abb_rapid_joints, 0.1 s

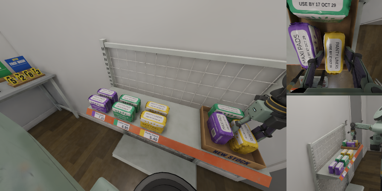R joints 85 105 -71 106 -70 103 17, 617 -220 88, 0 0 -100, 15 -99 0, 61. Torso joints 618. Base. Camera 230 42 457, 66 38 -65, 50 -87 0
MoveAbsJ [85.4,105.0,-71.3,106.1,-70.0,102.7,17.0], vmax, fine, tool0;
g_MoveTo 61.0;
Set_torso [618.5];
Set_base [0.0,0.0,0.0];

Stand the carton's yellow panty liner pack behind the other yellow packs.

MoveAbsJ [85.6,104.3,-72.1,107.0,-70.7,102.0,17.2], vmax, fine, tool0;
